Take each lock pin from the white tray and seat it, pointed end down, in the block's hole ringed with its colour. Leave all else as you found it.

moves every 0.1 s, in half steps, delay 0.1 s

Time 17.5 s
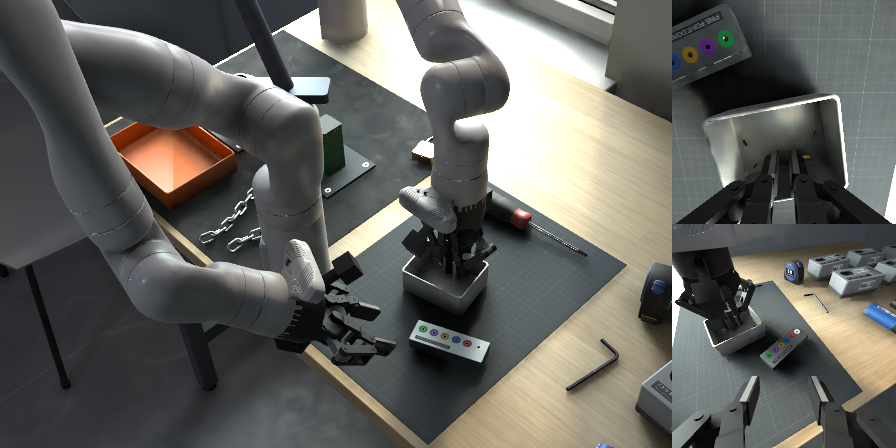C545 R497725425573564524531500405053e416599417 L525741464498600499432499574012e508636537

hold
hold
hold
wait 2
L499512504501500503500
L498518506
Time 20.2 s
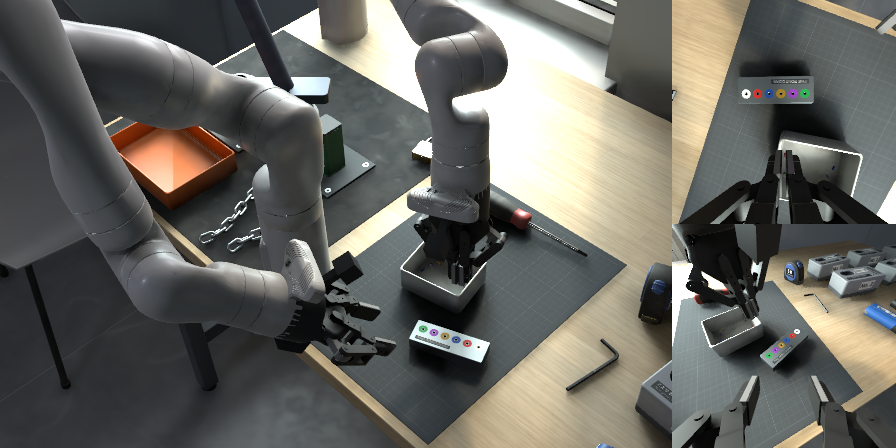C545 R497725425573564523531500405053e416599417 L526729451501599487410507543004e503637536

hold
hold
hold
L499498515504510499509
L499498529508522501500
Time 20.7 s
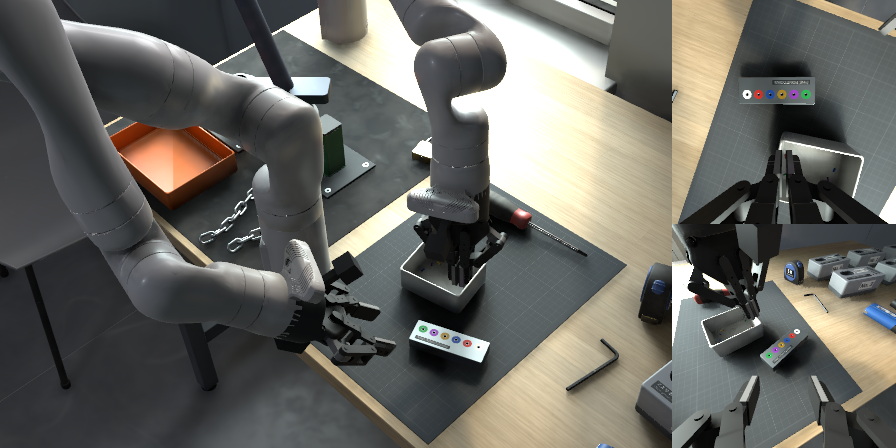C545 R497725425573564523531500405053e416599417 L525729452501599487411507546005e503636536

L500496544513534500500
L500498557516542501500
L497498547514536503500
L499498534510524501500
L499498516506512502500
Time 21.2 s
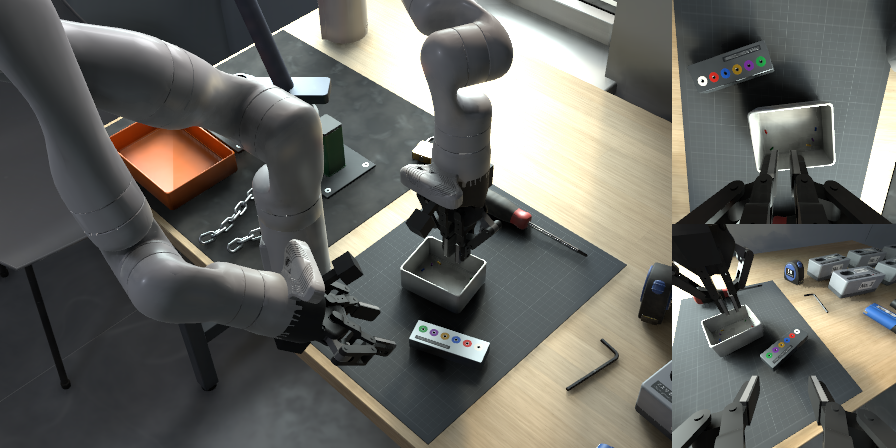C545 R497725425573564524531500405053e415599417 L525728463498600498430500571013e504632538

hold
hold
hold
hold
hold
hold
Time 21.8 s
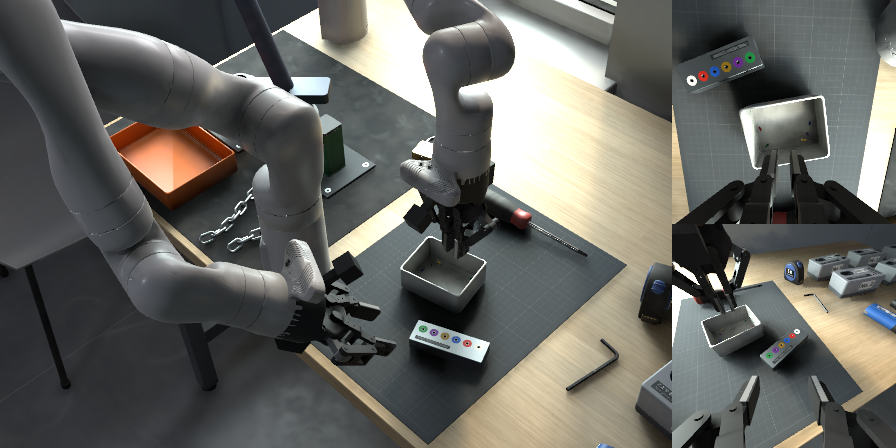C545 R497725425573564524531500405053e416599417 L525728464497600500431498572013e505633538

L504490514507502492500
L508484532515504480500
L509498547523508470500
L515522562530508461500
L519542570535508459500
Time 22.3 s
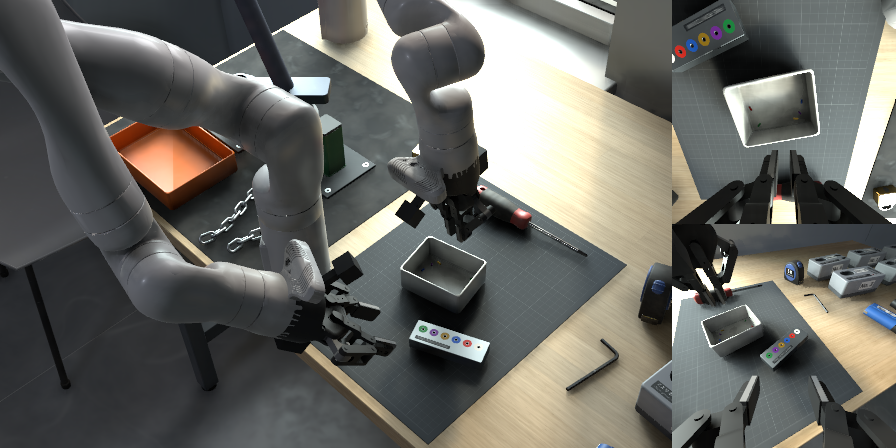C545 R497725425573564524531500405053e415599417 L528729474518597515434500575013e494633536

L518546565534508461500
L516538552527506469500
L509526535518504479500
L507510517508502488500
hold
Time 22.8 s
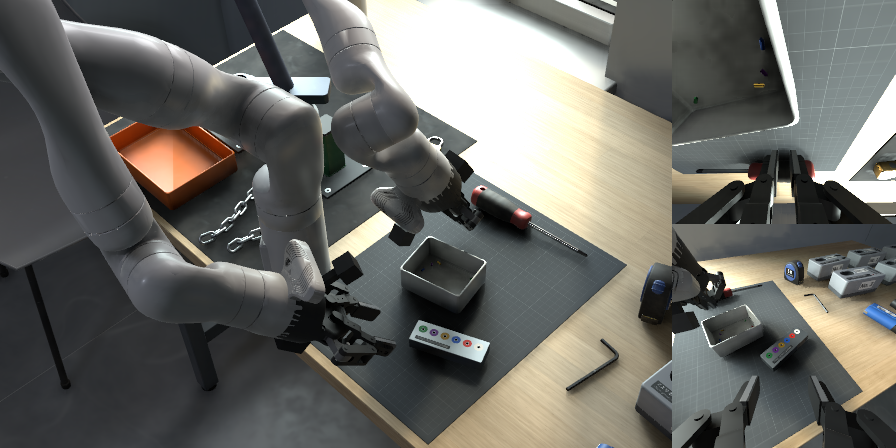C545 R497725425573564524531500405053e416599417 L531737486541585532438500578013e482643532

hold
hold
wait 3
L500490500500500500503
L498480499498498499503
L492478491490484499503
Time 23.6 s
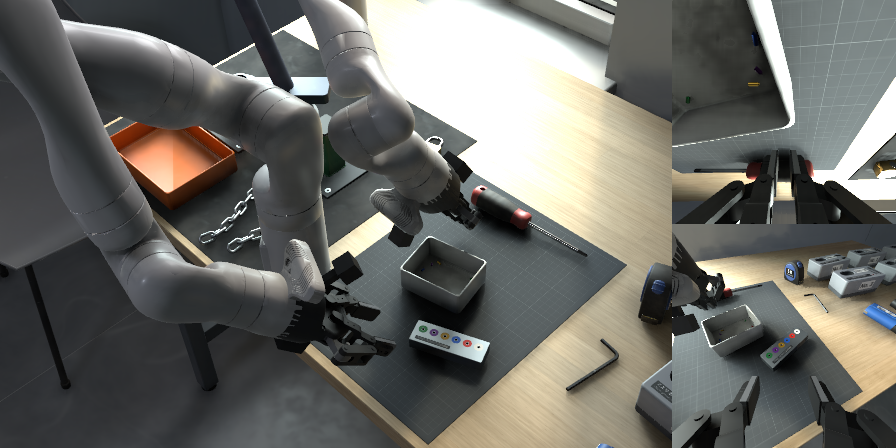C545 R497725425573564524531500405053e416599417 L531736486541585533438500578014e482642533

L486488485480468497495
L485490482473456497500
L482486477468450500500e502478507
L481484475466448501500
L479488476470446502500
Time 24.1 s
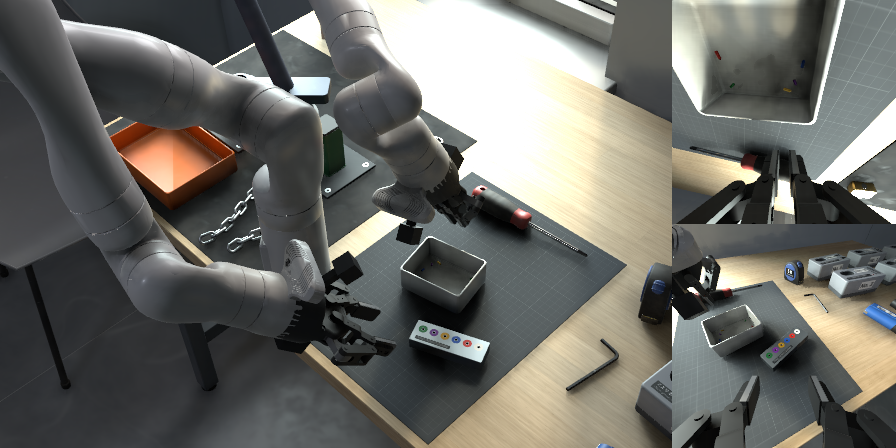C545 R497725425573564524531500405053e416599417 L527732481532591526414516549011e483637534

L480488477473446504500
L482486477473446504500
L480490477475444504500
L480498477477444507500
L482500477478444508500
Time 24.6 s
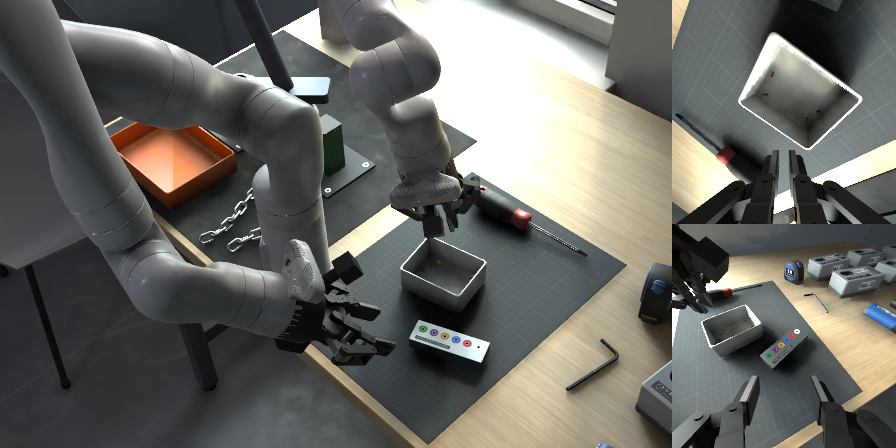C545 R497725425573564524531500405053e416599417 L521729475518597515402519493011e486632536

L482500477480442510500
L480504478481440513500
L480504477484442511500
L482502479486452510500
L488502485490466509500
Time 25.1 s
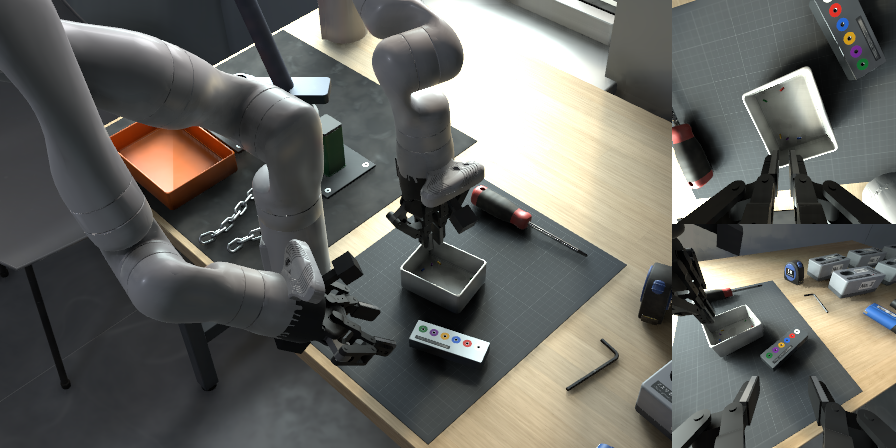C545 R497725425573564524531500405053e416599417 L516730468503600503420505441011e488629538

L496502492494482504500
hold
hold
hold
hold
hold
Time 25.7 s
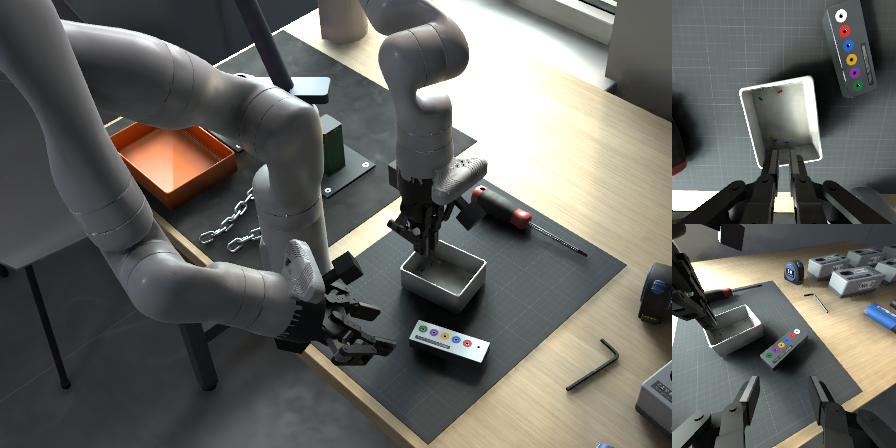C545 R497725425573564524531500405053e416599417 L515730467500600500427500431011e488629538

hold
L501504498500500500489
L501512498
L499530502e494516492
L499546504e492522491
L497544503e496520492
L498530499e499512496
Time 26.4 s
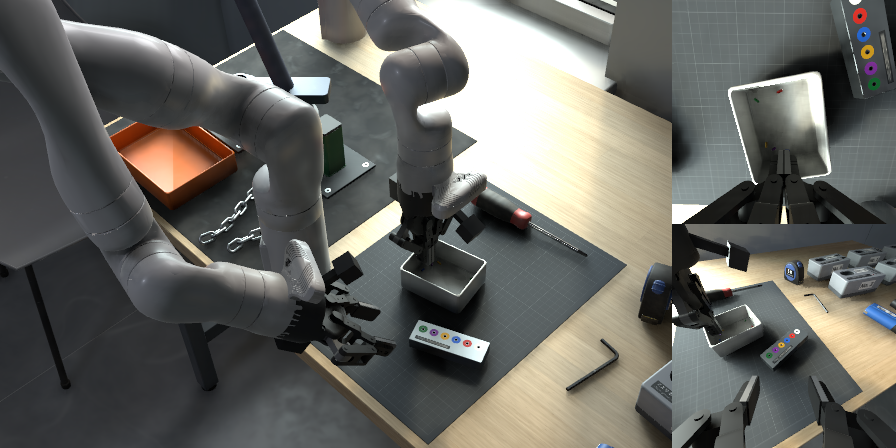C545 R497725425573564524531500405053e416599417 L515738467500600500427500431000e487633536

L498516499e499508497
L500510500e501506498
L503502499e503504499
L503502497e505506497
L506502494e508510496
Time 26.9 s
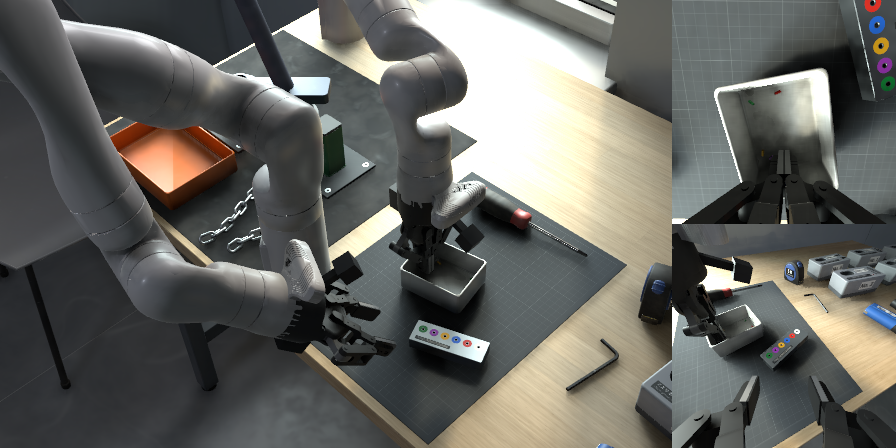C545 R497725425573564524531500405053e416599417 L515740467500600500427500431000e488634536

L510502491e510514495
L512502489e513516494
L511500491e513516494
L506492494
L503478499
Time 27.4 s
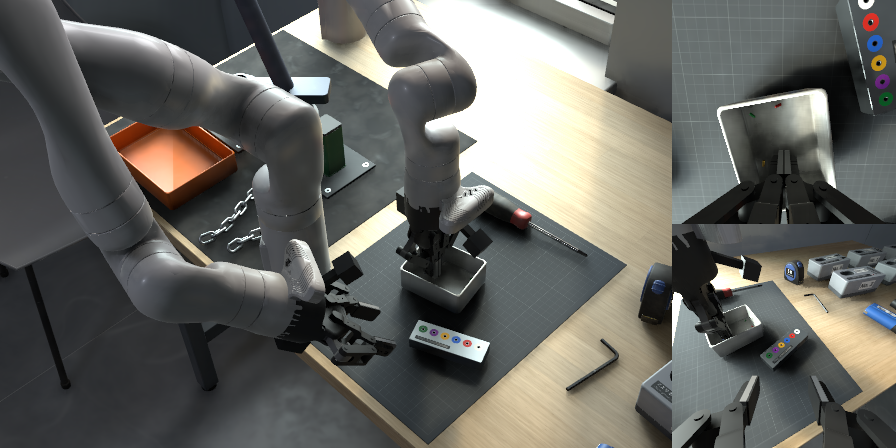C545 R497725425573564523531500405053e416599417 L517740464500600500427500431000e490637534

L492446506
L488424511
L489446507
L498484506502500501500
hold
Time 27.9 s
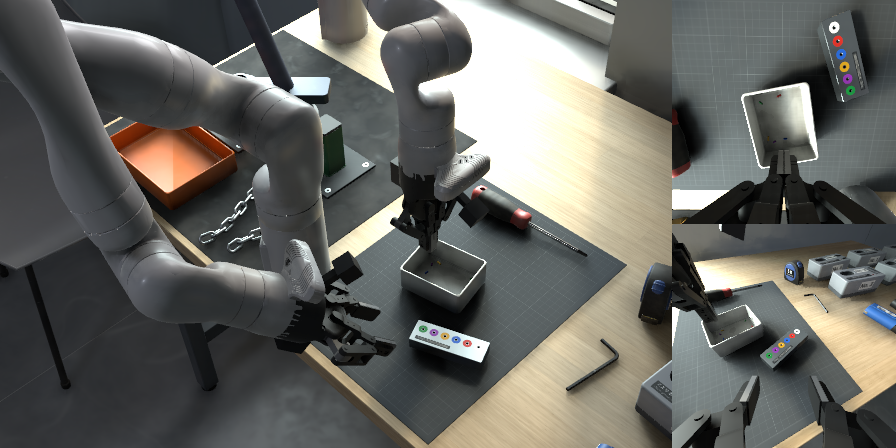C545 R497725425573564524531500405053e415599417 L516728466500600500427500431000e489629538

hold
hold
L499502502
hold
hold
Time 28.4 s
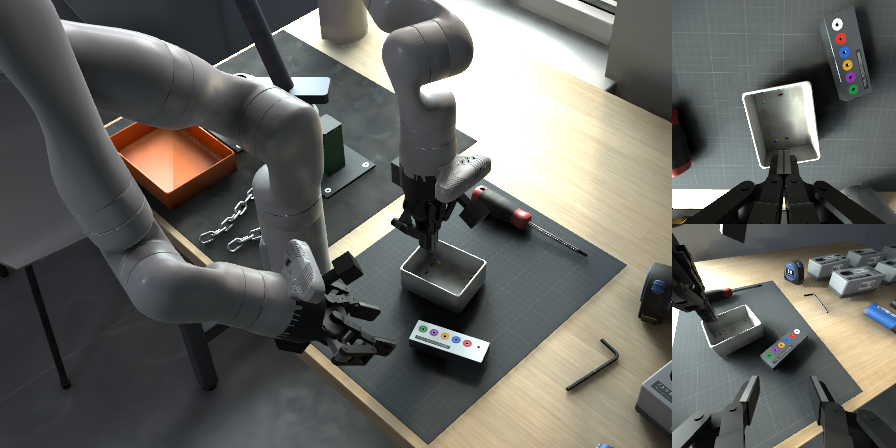C545 R497725425573564524531500405053e415599417 L516728466500600500427500431000e489629538

hold
L496500501502500501512
L493502502504498499500
L496512501
L498522499
L497538501
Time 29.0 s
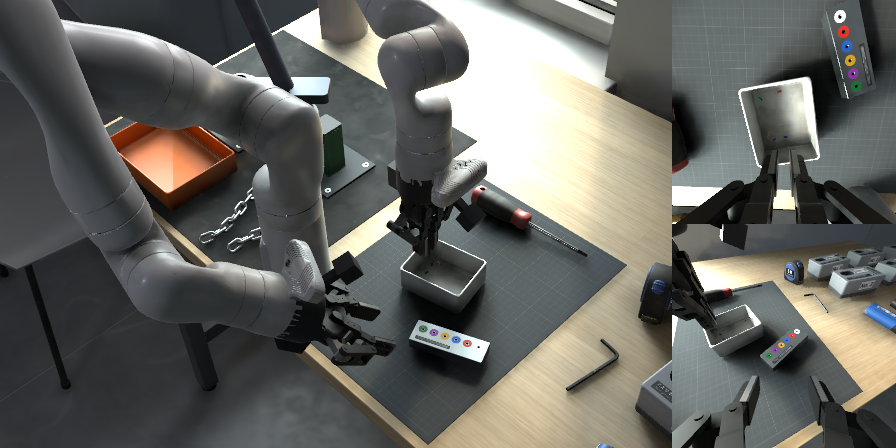C545 R497725425573564524531500405053e416599417 L515730466500600502428502431012e489632537

L497552503
L497548503
L500530500
L499518497
L499516502
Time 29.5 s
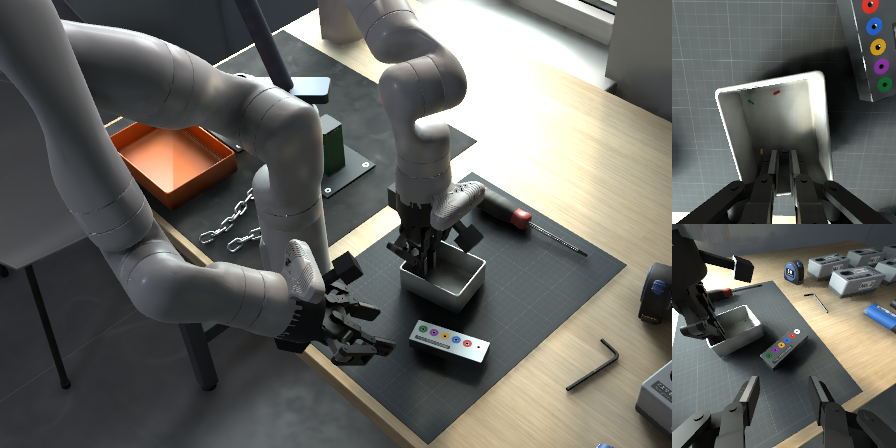C545 R497725425573564523531500405053e416599417 L514741467500600502428502431012e488636535

L500508500
hold
hold
hold
hold
hold
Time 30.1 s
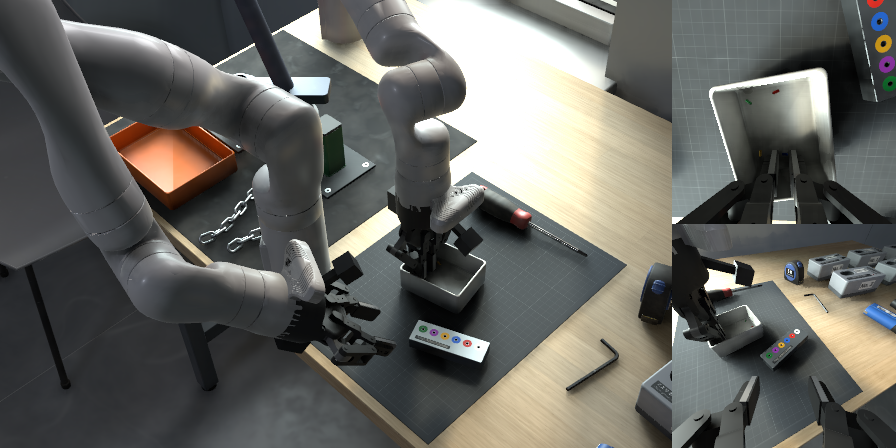C545 R497725425573564524531500405053e416599417 L514741466500600502428501431012e488635535

L499512504502500501500
L498518506
hold
L500518506
hold
hold
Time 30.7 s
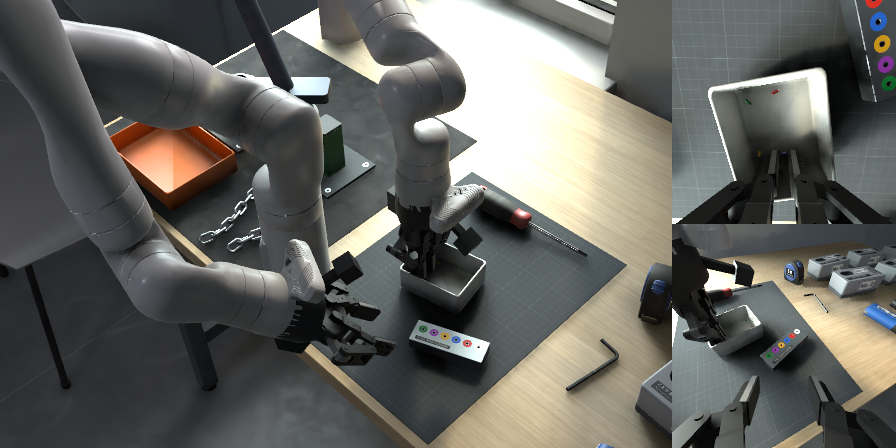C545 R497725425573564524531500405053e416599417 L514741466500600501428501431012e488635535

L500518506504500501494
hold
hold
L501518509
hold
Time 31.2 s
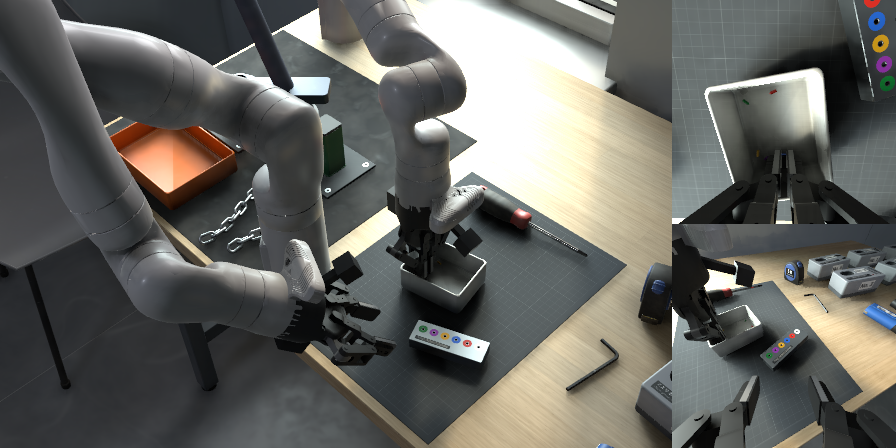C545 R497725425573564523531500405053e416599417 L514741466500600501428501431006e488635535

hold
L502504507503500499500
L503484503
L504450499
L507422492498504499500e505476510
L509444486496520501500e506486506
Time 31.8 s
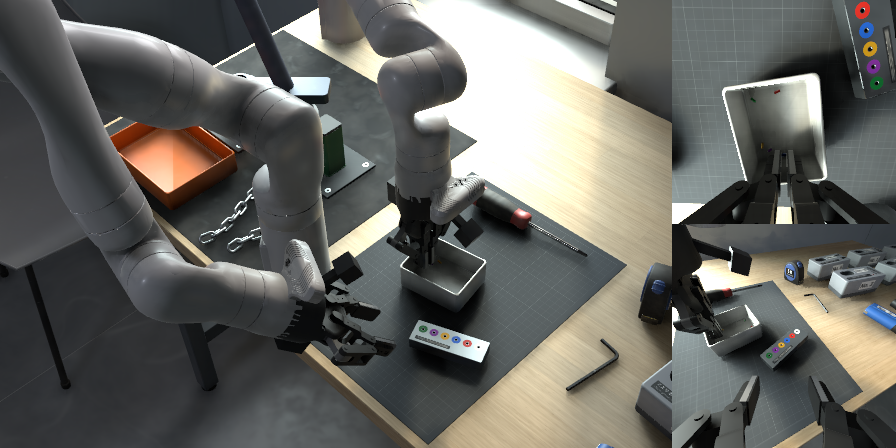C545 R497725425573564524531500405053e415599417 L515731466501600501427501432006e488632536

L506488483497540501500e513502500
L509506480496554499500e530504499
L510500472493564496500e544494506
L510498470491568495500e550494508
L510500472493566496500e549500506
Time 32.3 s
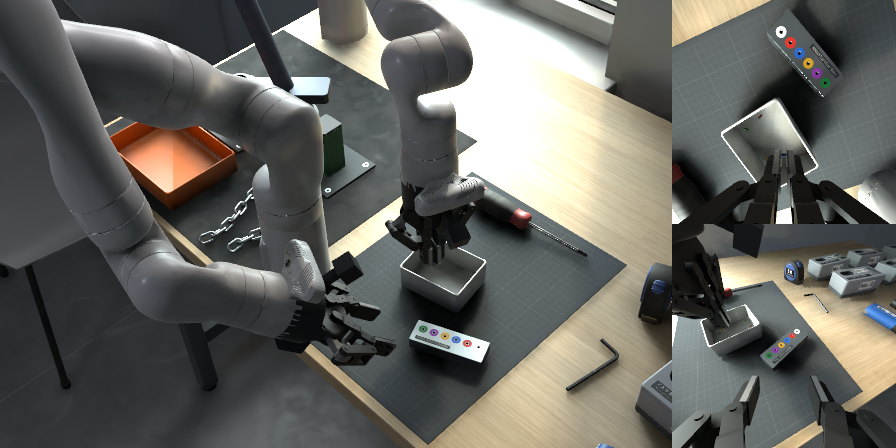C545 R497725425573564524531500405053e416599417 L517730459502600495403501477006e497631537

L510500472493566496500e549504506
L510500472492566493500e547506505
L510498472492564493500e544508506
L509498473494562492500e543514504
L511500474492560491500e539518503
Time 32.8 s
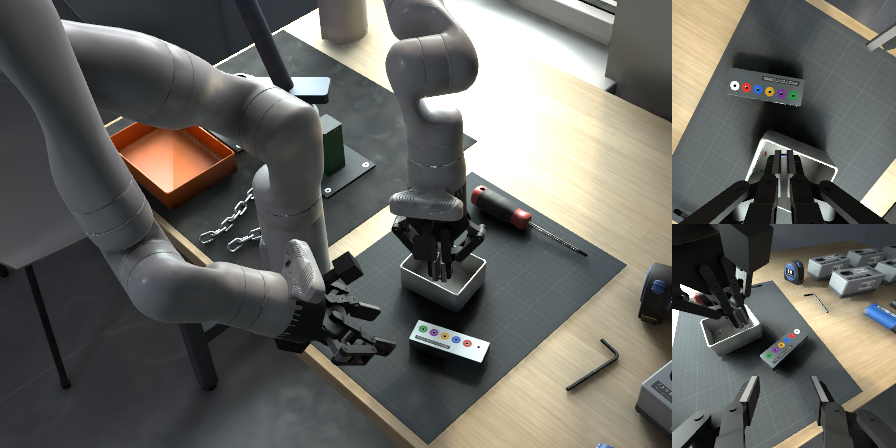C545 R497725425573564523531500405053e416599417 L519729452503599488406507533006e507633538

L508502475494554492500e527516501
L508502475494550492500
L506500477494550492500
L509504480495550490500
L507504479496550488500
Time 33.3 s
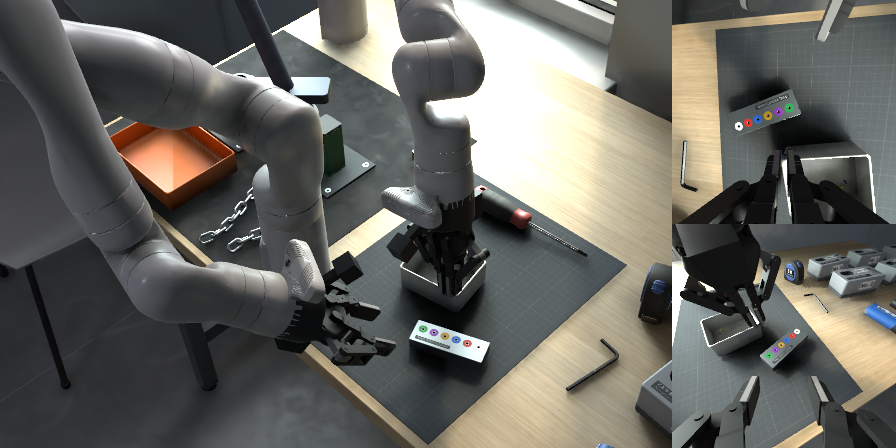C545 R497725425573564524531500405053e416599417 L522730445504598481440518578006e514638538

L506500477496548488500
L506500477496548488500
L507504479496548488500
L507504479496548486500
L510502478494548485500
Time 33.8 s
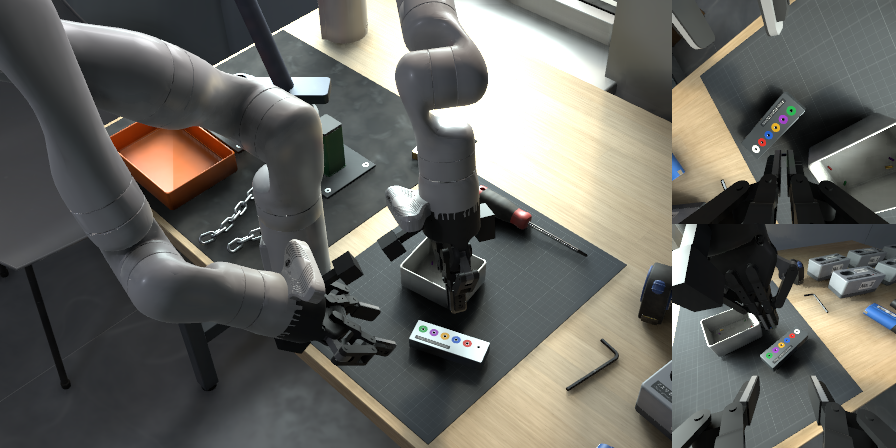C545 R497725425573564524531500405053e416599417 L524730439506597475484526595006e515642537

L505504479496548486500
L509506480497546484500
L508504477497546484500
L508504477497548484500
L507504479495548484500e515520499
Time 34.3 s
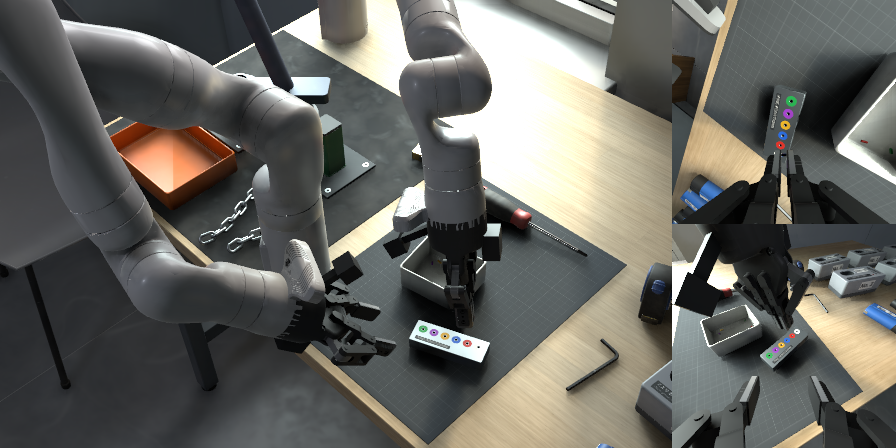C545 R497725425573564524531500405053e416599417 L526732433507595469532528591006e516646536

L508504477496546482500e521524501
L510504478496546480500e518528498
L506504477496548482500e513528498
L507502479498544482500e509524497
L510504482498538482500
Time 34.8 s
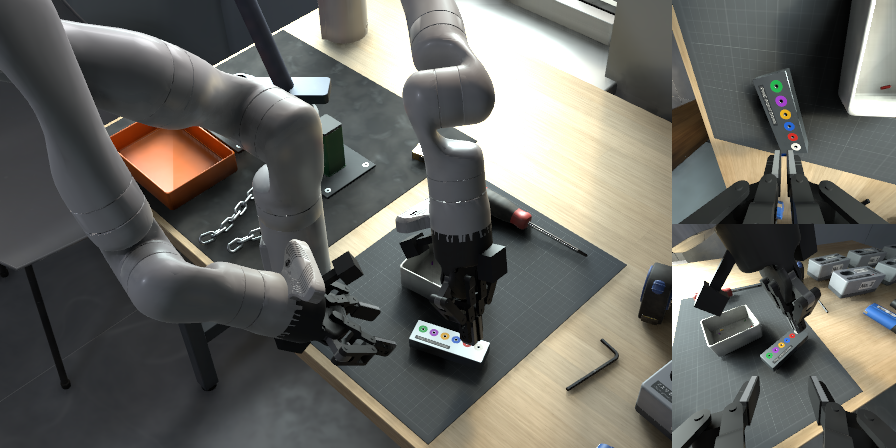C545 R497725425573564524531500405053e416599417 L528732427508592463572520566006e520653535

L504510487497528489500
L502518494499514496500
L501520498
L498516499
L498510499
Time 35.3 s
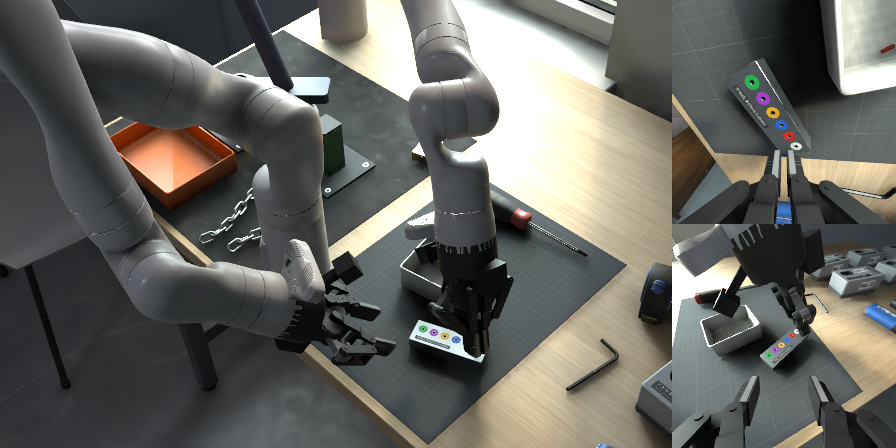C545 R497725425573564524531500405053e416599417 L529736426508592461581517556006e520656535

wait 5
L502504501500500500505
hold
hold
hold
hold
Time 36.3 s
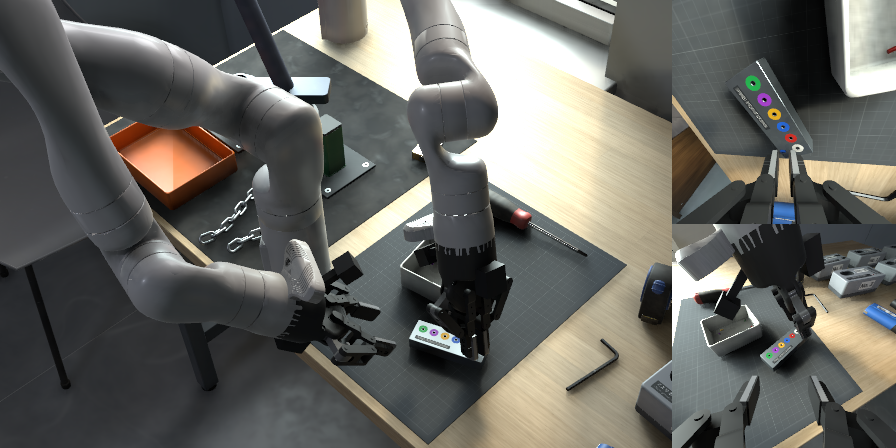C545 R497725425573564524531500405053e416599417 L528736425508592461581517556011e520656535

hold
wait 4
R500500500500500500462 L500496500
L499486502500498500500
L497482509498488506500
L496484518495476509500e516444520
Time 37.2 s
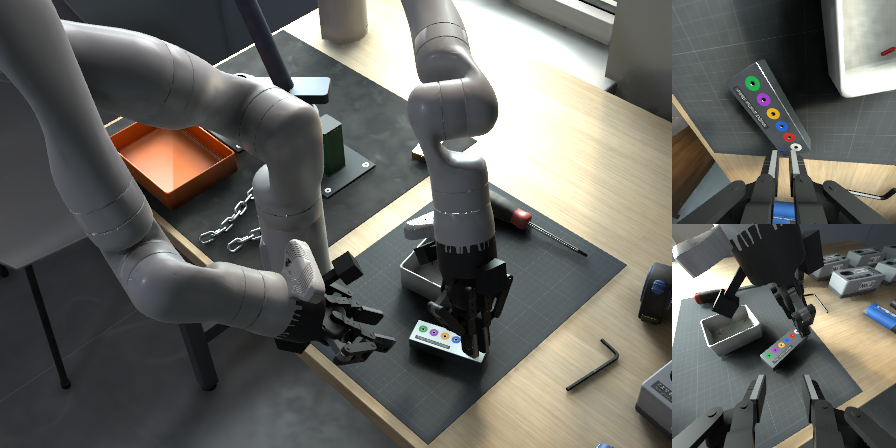C545 R497725425573564524531500405018e416599417 L528734426508592461579519559011e522653536

L498492525494468513500e513434523
L490494528495466515500e507434523
L496490532495464515500e502434524
L496488532494462517500e494436523
L493492534494462519500e485438520
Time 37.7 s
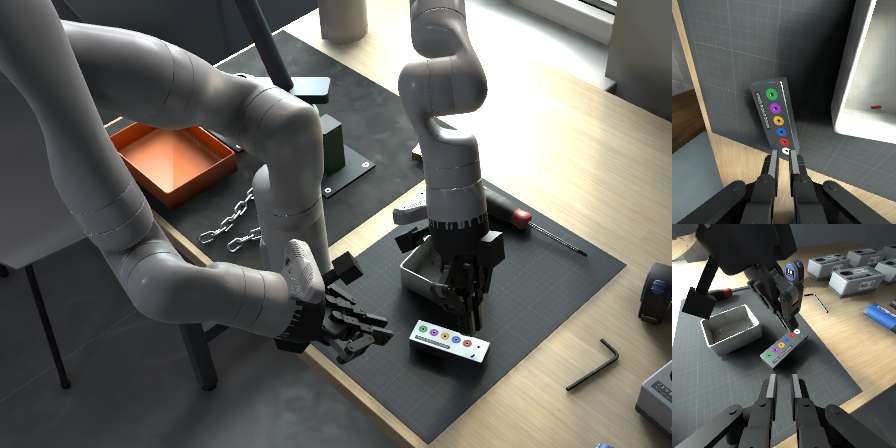C545 R497725425573564524531500405015e415599417 L527732434509590458552532580011e523635542

L492490535493458521500e476434521
L491486539492452523500e465432522
L490486541492450523500e457434521
L492488544492448525500e453440522
L492488544489448526500e453444522
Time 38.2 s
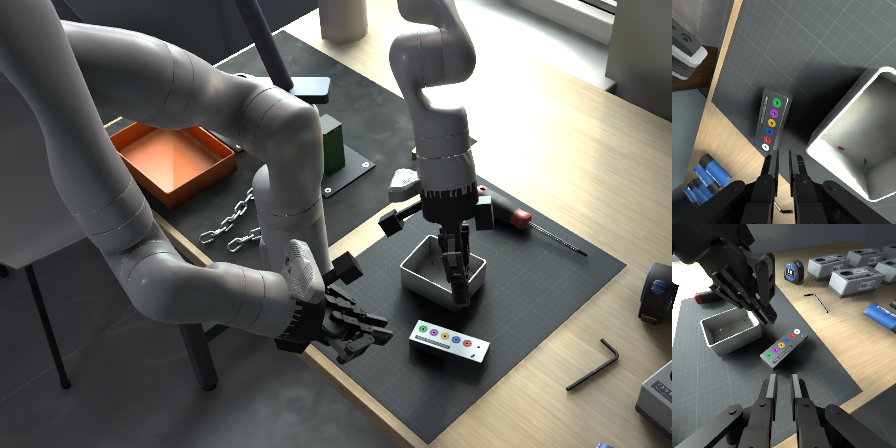C545 R497725425573564524531500405015e415599417 L525729445509589455503545589011e513618548

L494486544489448526500e460450525
L490488547490446528500
L490488549490444530500
R506502500501498498500 L489486551489440532500
R522508499504490493500e489536465 L488484555488436536500
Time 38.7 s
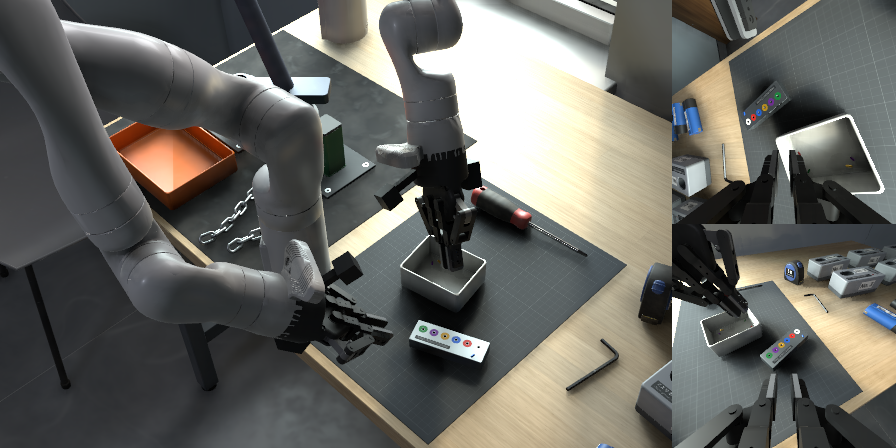C545 R497725425573564524531500405015e415600417 L522726458510587451445546570011e504605556

R541516497511482487500e485566432 L487484559487432538500
R565524494516474478500 L487484563486428542500
R584530494518470470500 L487484565485426544500
R590534494520468465500 L488482566485426544500
R586532495518472464500 L486482561485432544500
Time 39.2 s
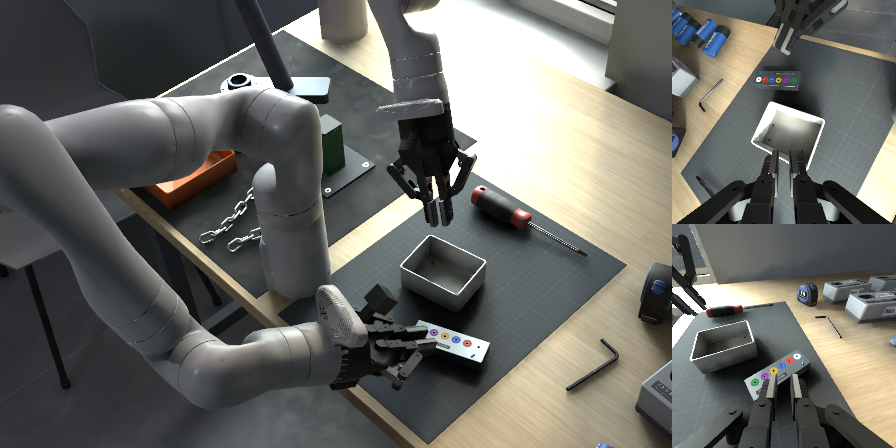C545 R516732423576541550554503416015e417630388 L519721476511583446402519509011e499593567

R566526497514480471500 L490488547489448534500
R543518498509488480500 L496494530493468521500
R520508498 L496498513497486509500
R506502500501500496500
hold
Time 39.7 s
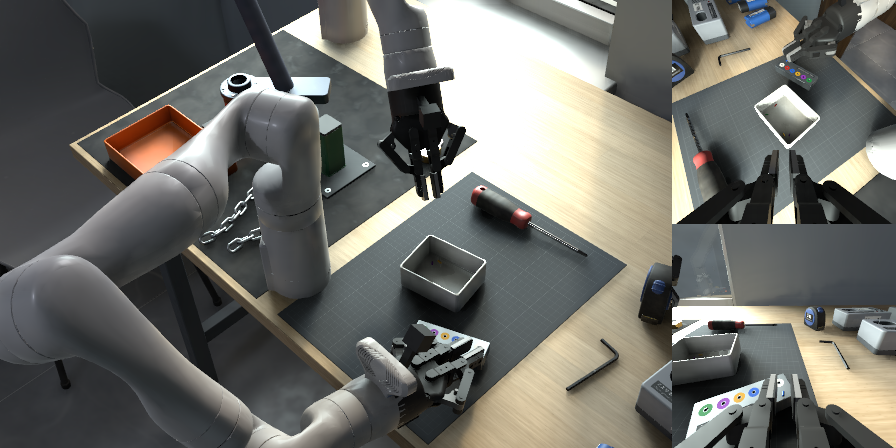C545 R526736423575524561563500423015e423650376 L518719483512582444402500480011e501589573

hold
hold
hold
R498498499
R499498497
hold
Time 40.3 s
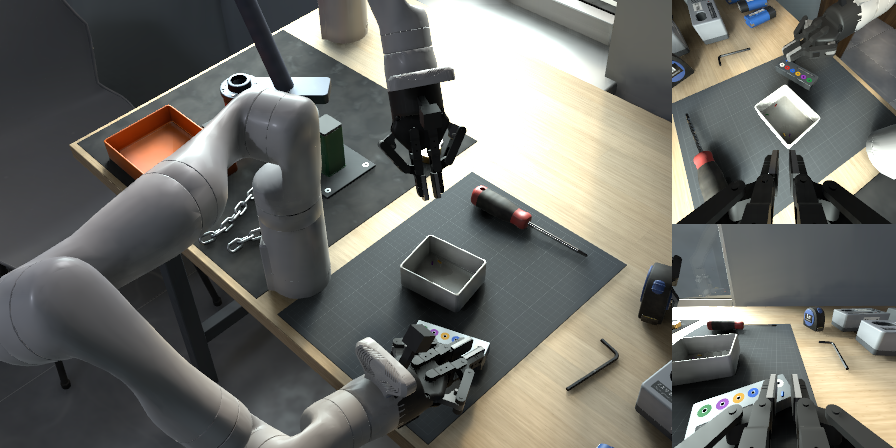C545 R526736423575524561563499422015e423650377 L518719483511582444402500480011e501589573

hold
hold
L498500499
hold
hold
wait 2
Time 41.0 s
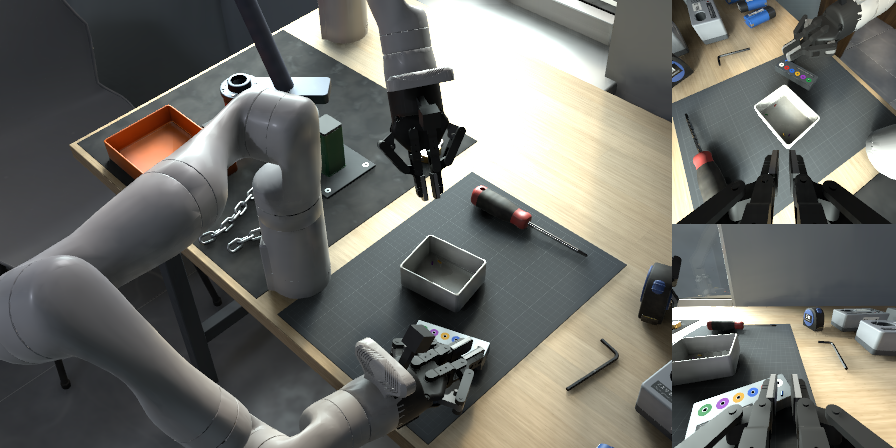C545 R526736423575524561563499422015e423650377 L517719483511582444402500480011e501589573

hold
R499500502
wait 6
R500504500500500500496
R499508502
R499512502
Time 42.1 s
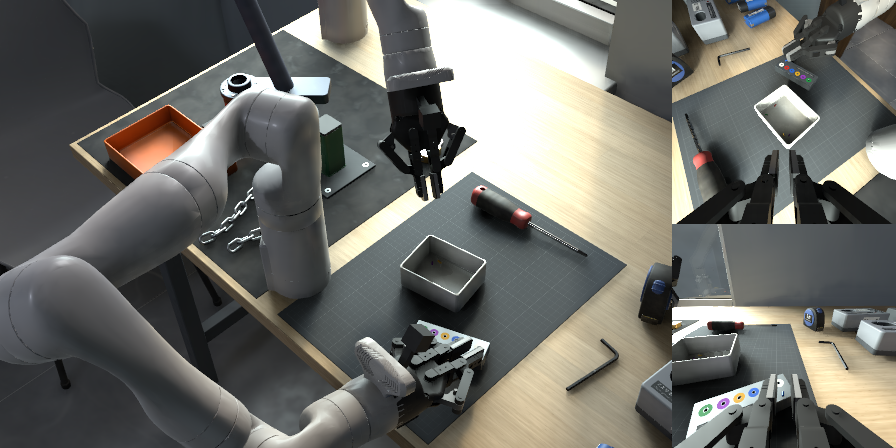C545 R526736423575524561563499422011e423651376 L517719483511582444402500480011e501589573

R500510500
R500506500
R500506500
R500506500499500502500
hold
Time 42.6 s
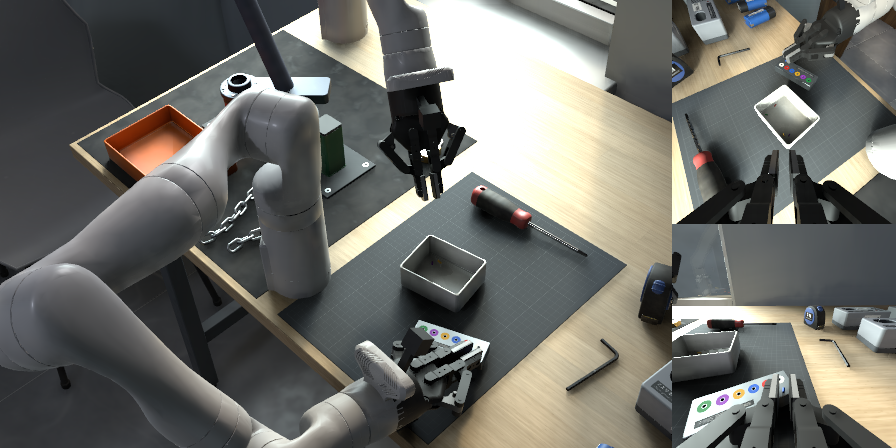C545 R526737423576524561563500422010e423652376 L517719483511582444402500480011e501589573

hold
hold
hold
hold
R500500500
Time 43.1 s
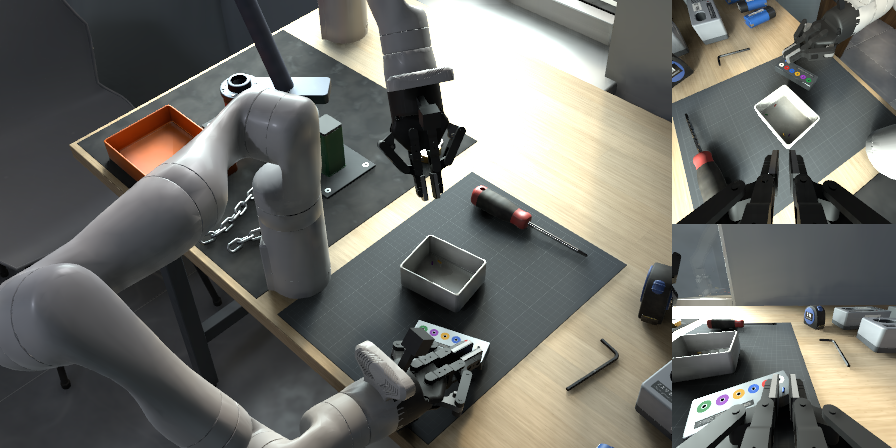C545 R526737423575524561563500422010e423652376 L517719483511582444402500480011e501589573

R500496500
hold
hold
R498504499
R498506499
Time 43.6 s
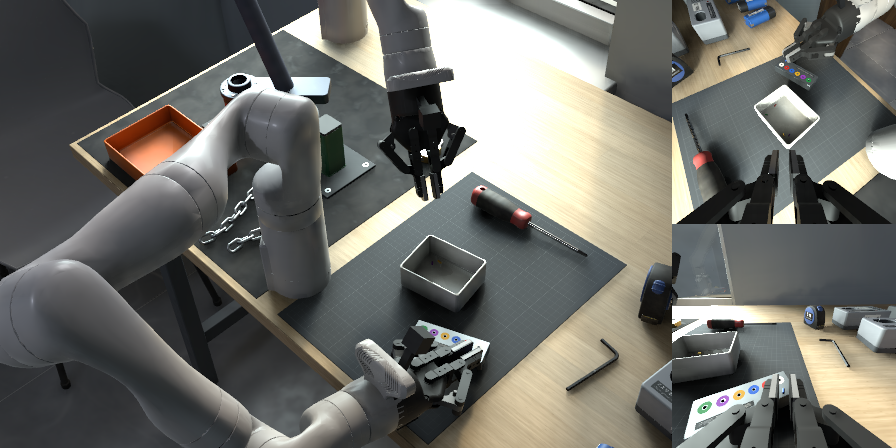C545 R526737423575525561563500422011e423651376 L517719483511582444402500480011e501589573

hold
R500504500
hold
hold
hold
hold
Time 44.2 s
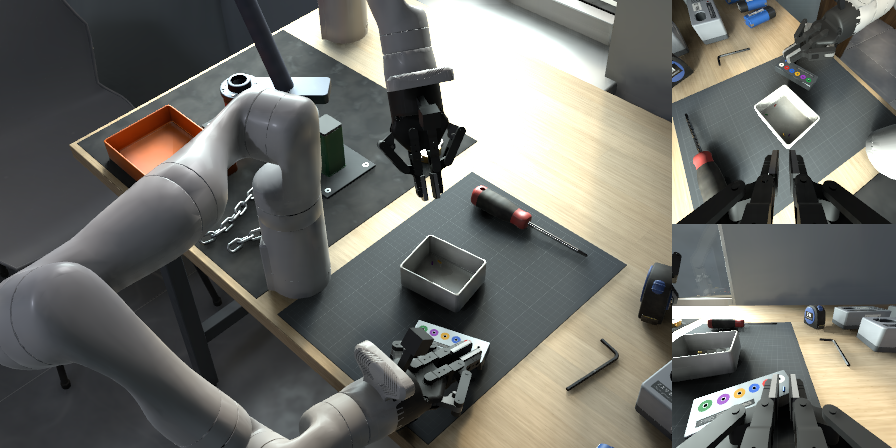C545 R526737423575524561563500422011e423652376 L517719483511582444402500480011e501589573

hold
R500504500500500500495
R500504500500500500489
hold
hold
hold
